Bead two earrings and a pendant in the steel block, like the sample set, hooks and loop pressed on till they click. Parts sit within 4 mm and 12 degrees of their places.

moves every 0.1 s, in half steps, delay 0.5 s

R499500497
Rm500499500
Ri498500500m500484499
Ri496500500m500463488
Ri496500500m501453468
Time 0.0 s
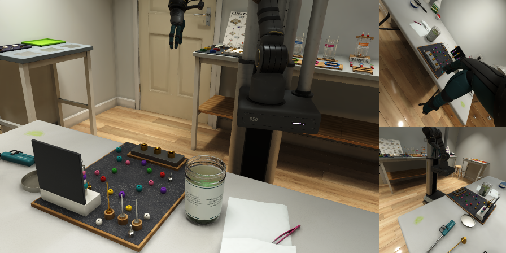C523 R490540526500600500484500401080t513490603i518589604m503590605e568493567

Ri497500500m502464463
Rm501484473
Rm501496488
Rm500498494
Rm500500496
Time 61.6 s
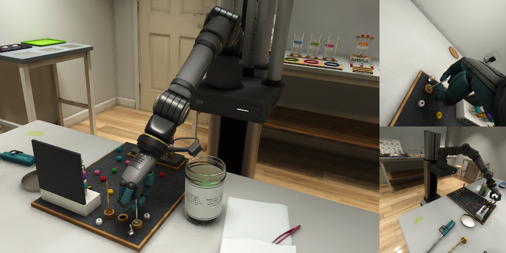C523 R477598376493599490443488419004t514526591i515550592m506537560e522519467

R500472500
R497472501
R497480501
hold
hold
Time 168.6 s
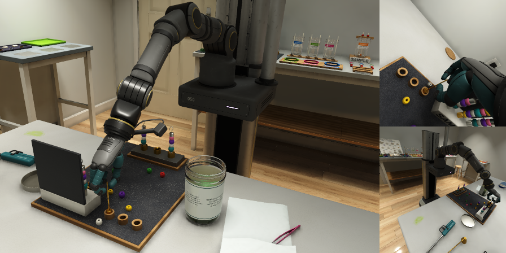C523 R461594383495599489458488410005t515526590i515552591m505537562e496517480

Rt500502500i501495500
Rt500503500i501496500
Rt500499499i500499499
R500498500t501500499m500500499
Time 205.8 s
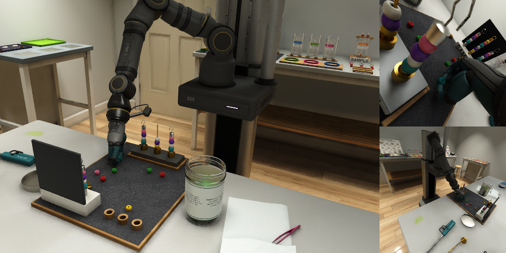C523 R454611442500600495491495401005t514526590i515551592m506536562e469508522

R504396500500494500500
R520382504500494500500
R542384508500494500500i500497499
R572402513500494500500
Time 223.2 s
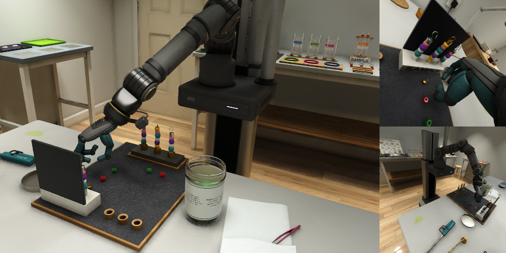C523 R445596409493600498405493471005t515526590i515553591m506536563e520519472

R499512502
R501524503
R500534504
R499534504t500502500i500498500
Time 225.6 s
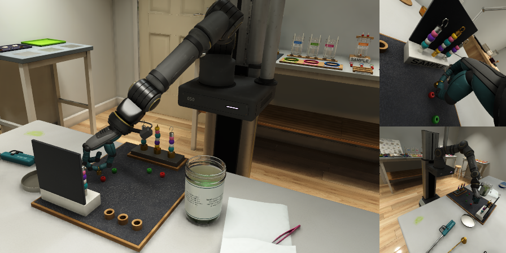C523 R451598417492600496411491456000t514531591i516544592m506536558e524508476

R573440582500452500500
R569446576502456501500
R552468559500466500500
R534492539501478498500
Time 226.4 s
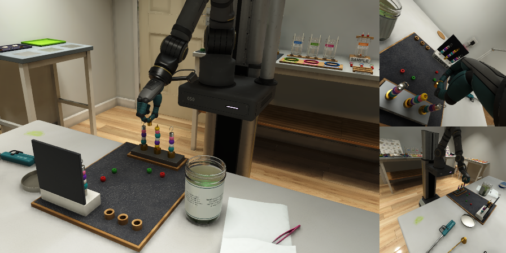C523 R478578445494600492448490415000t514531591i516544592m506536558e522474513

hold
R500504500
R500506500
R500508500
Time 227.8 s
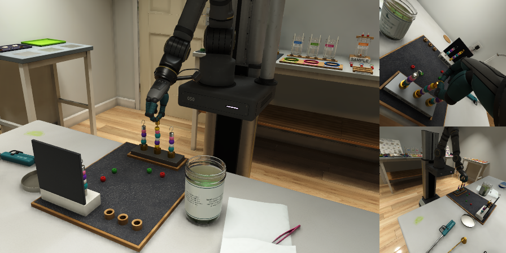C523 R480581447496600492451491413000t514531590i516544592m506536558e521474513

R498488499
R498486499
R498488499
hold
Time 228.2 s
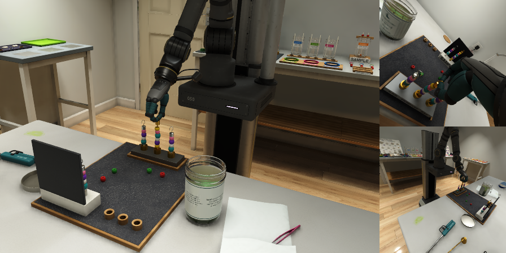C523 R480581447496600492451491413000t514531590i516544592m506536558e521474513

hold
hold
R498504499
R499506497
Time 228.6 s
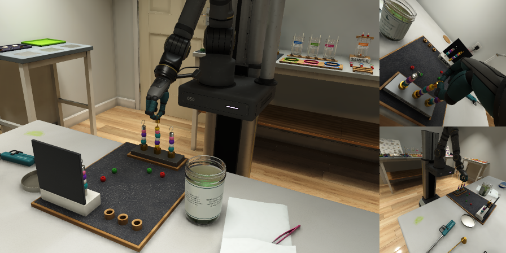C523 R480579447496600492451491413000t514531590i516544592m506536558e521474515

hold
hold
hold
R499504502
R500510500
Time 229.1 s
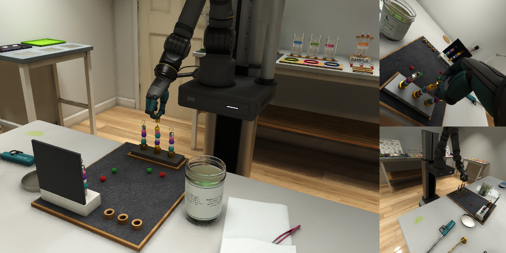C523 R480579447496600492451491413000t514531590i516544592m506536558e521474515

R500512500
R498512499
hold
hold
hold
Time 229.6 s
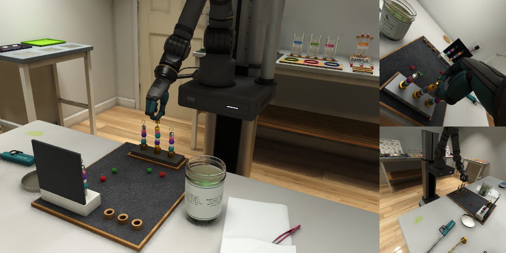C523 R480580447496600492451491413000t514531590i516544592m506536558e521474514

R500500500
hold
hold
R498506499t501503499i501497498
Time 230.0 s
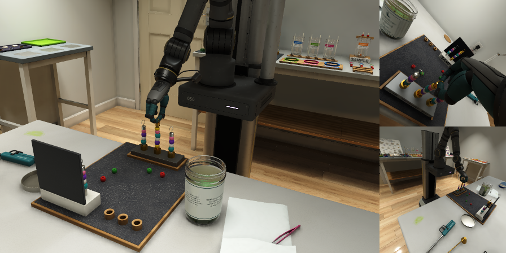C523 R480582447496600492451491413000t514531590i516544592m506536558e521475512

R498512499t501505498i501495496m500501498
R498516499t501506497i501494496m500500498
R499520502m500500497
R499524502
R499526502m500500498
R499526502m500501498
R499524502
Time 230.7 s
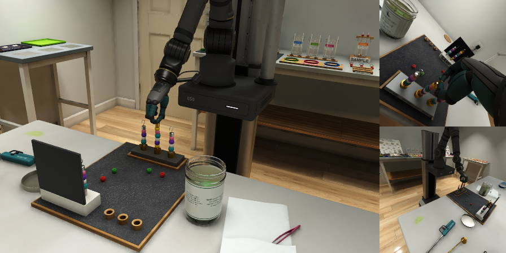C523 R480582447496600492451491413000t514531590i516544592m506537557e520475511

R499514502
R499502502
R499492502
R499484502
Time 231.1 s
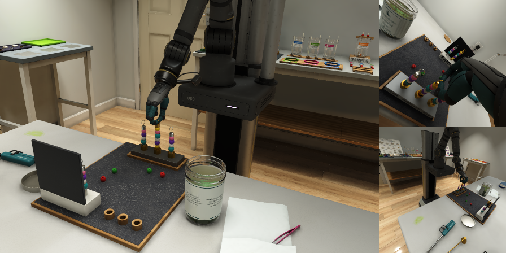C523 R480583447496600491451490413000t515531588i516545590m506537554e520476510

R497486501
Rt501507497
hold
hold
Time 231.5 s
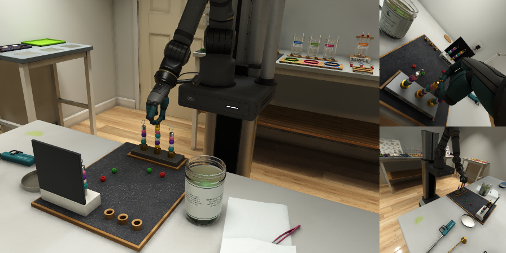C523 R480583447496600492451491413000t515531590i516544591m506538553e520475511

R500504500t501505497i501495497
R500510500t500502499i500498499
Rt500499500i500501500
Rt500498500
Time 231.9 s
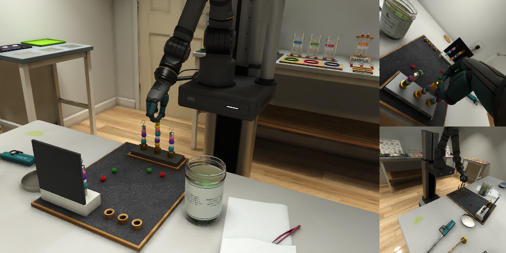C523 R480581447496600492451491413000t515531590i516544592m506538553e521474513

Rt500497500i500502500
Rt500497500i500503500
Rt500495500i499507500m500500501
Rt500501500i499503500m500499505
R497484501500496500500t500496500i499507500
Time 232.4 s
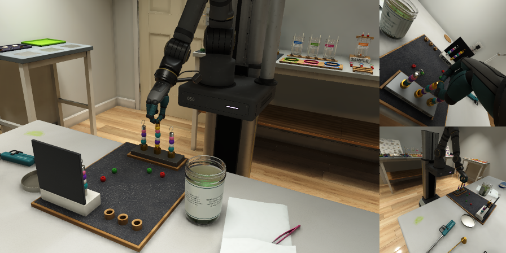C523 R480582447496600492451491413000t514531590i516544592m506538553e520475512

R494466504497492501500t500491501i499510500m499500505
R471454519497486503500t499486501i498515499m499500505
R442456538494482504500
R419460554494478504500m500500503
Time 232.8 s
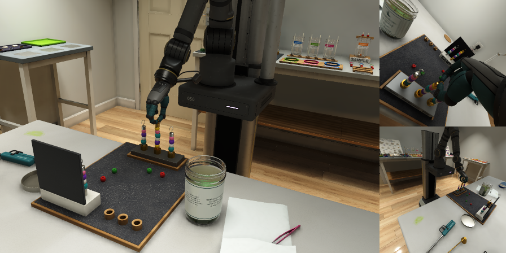C523 R480582447496600492451491413004t514527590i515549592m506537553e520475512

R409464563493478502500t500498499
R420472561496480500500t500499499i500501500
R438480549497484501500
R462488530
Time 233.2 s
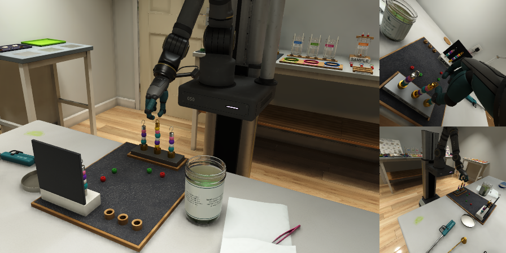C523 R477577449495599491456489411019t514517591i514561592m505537560e518473519

R482494514500494500500
hold
hold
hold
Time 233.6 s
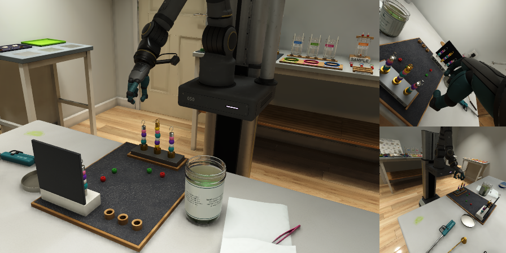C523 R463571459495599486468485407025t514513591i513566591m505537562e515472524

hold
hold
hold
hold
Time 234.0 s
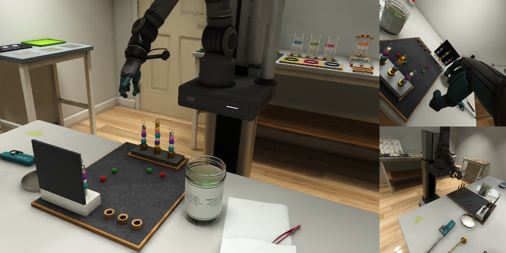C523 R460569462496599485471485405025t514513590i513566591m505537562e514473524

hold
hold
hold
hold
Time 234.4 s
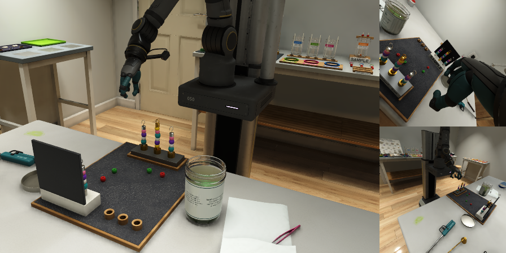C523 R460569462496599485471485405025t514513590i513566591m505537562e514473524

hold
hold
hold
hold
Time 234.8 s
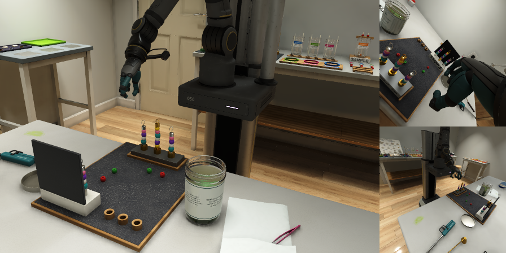C523 R460569462496599485471485405025t514513590i513566591m505537562e514473524

done
